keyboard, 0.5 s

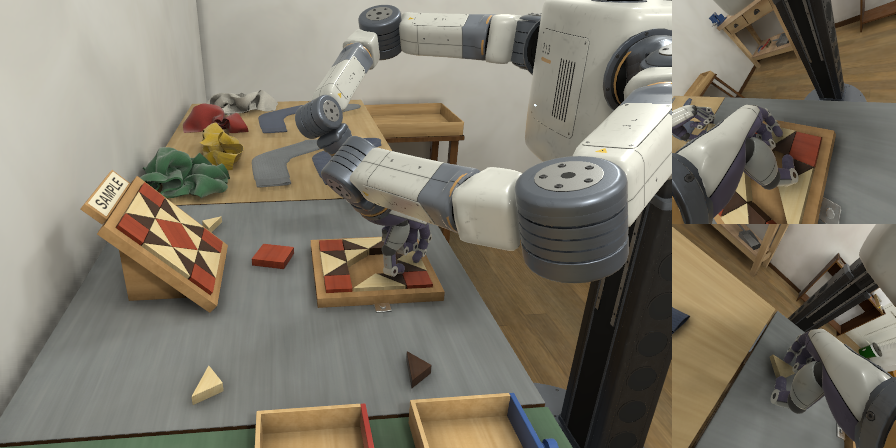R 68 466 1081, 0 100 0, 100 0 10, 13, tips 17 26 107, 18 65 108, 6 43 71, -10 40 63, -21 39 56. L 115 453 784, 6 100 -5, -66 0 -75, 19, tips 17 -23 107, 17 -71 108, 6 -43 71, -10 -41 61, -21 -39 56. Camera 475, 0 43 90, 100 0 0

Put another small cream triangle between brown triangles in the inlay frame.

R> d4 r45 s56 q26 x13 middle 0 0 -5 ring 0 1 -4 little -1 1 -3 L> a4 r29 s84 i1 e18 j1 middle 0 0 1 ring 0 0 1 little 0 0 2
